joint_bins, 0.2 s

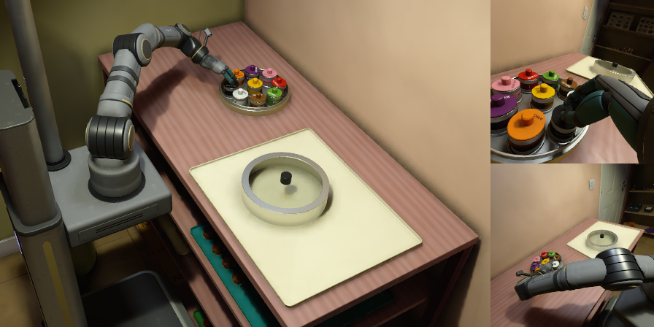R joints -56 62 -20 58 -40 77 155, 553 265 64, 58 -11 -81, 7 -98 18, 9, tips 13 26 104, 18 48 105, 3 48 105. Torso joints 524. Base. Camera -244 -1098 1141, 40 62 -67, 86 -50 5

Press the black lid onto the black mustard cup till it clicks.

128 128 128 128 128 128 128 0 129 127 128 128 129 129 128 128 128 128 128 128 128
